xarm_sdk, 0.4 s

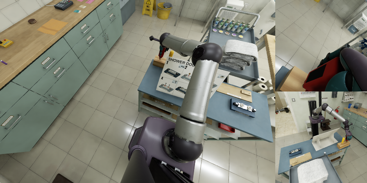R 732 258 936, 0 0 -100, 100 1 0, 44, tips 15 16 124, 21 75 126, 4 75 126, -12 72 122, -28 76 110. Base. Camera 1 179 1581, 40 17 -90, 39 -92 0
arm.set_servo_cartesian([731.7, 258.3, 936.5, -179.9, 0.1, 90.3])
arm.set_gripper_position(387)
arm.move_thumb(14.9, 16.3, 124.5)
arm.move_index(20.9, 74.9, 126.0)
arm.move_middle(4.1, 75.2, 125.9)
arm.move_ring(-12.3, 71.8, 122.1)
arm.move_little(-27.5, 75.9, 109.5)
base.move(0.0, 0.0, 0.0)

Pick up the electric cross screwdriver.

arm.set_servo_cartesian([731.8, 258.9, 941.9, -179.8, 0.1, 90.3])
arm.set_gripper_position(193)
arm.move_thumb(16.5, 42.8, 118.9)
arm.move_index(21.0, 60.4, 122.3)
arm.move_middle(4.1, 64.6, 122.5)
arm.move_ring(-12.4, 66.2, 120.2)
arm.move_little(-27.5, 71.6, 109.5)
base.move(-0.1, -0.1, 0.0)
